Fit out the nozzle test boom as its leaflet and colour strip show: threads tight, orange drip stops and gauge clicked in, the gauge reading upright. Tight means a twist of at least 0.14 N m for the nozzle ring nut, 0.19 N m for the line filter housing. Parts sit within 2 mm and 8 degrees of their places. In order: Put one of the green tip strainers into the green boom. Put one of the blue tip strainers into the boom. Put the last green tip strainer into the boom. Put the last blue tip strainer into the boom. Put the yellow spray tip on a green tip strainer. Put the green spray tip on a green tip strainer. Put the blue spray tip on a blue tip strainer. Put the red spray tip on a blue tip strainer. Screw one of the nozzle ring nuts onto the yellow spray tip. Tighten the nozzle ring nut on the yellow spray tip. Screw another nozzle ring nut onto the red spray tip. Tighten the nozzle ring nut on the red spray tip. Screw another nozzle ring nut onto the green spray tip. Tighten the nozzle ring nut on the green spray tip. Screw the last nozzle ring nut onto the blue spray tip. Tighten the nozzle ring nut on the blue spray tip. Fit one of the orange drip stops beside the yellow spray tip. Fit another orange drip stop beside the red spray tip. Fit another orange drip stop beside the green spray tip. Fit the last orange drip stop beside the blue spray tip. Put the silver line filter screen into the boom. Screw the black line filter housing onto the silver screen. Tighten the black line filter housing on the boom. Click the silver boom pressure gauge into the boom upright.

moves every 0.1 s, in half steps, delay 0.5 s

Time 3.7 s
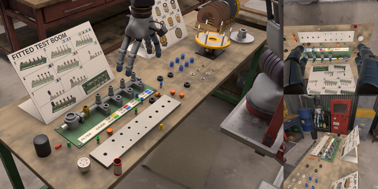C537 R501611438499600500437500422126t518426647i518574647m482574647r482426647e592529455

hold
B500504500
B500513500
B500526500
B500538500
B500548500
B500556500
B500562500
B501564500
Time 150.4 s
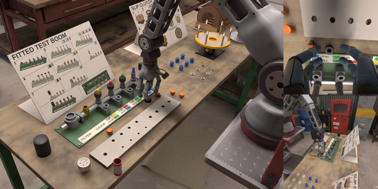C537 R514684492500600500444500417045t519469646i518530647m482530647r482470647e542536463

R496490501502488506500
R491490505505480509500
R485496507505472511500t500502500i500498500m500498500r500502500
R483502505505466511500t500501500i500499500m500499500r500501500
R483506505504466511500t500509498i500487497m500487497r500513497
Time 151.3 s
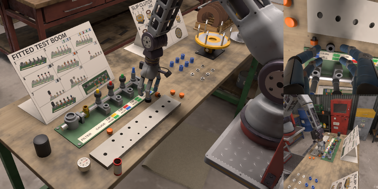C537 R511682493493600503459500409044t519470646i518530647m482530647r482470647e543534462

R500500500i500502501
hold
hold
R498508501
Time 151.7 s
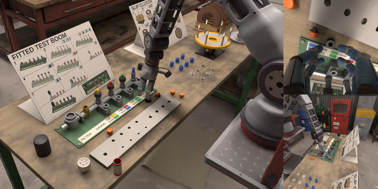C537 R509684494487599503475500403035t519474646i518524646m482524646r482475646e543536464

R498518501
R498524501
R500524500t500502500i500498500m500499500r500502500
R500518500t500506500i500495500m500496500r500505500
R500512500
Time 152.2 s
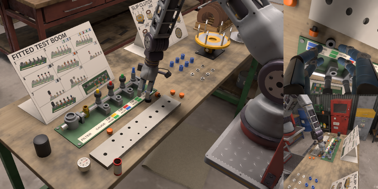C537 R509685494486599503475500403037t519474647i518526647m482526646r482474647e543536464

Rt500506500i500495500m500496500r500505500
Rt500505500i500495500m500496500r500505500
Rt500501500i500499500m500496500r500505500
Rm500496501
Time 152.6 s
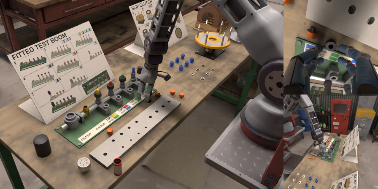C537 R508689494486599503475500403035t519475647i518526647m482525646r482474647e541540466

Rt500508497i500489497m500493498r500508497
Rt500515494i500480492m500485493r500516493
R500498500t500519492i500473489m500479490r500521490
R497484503500498500500m500484493
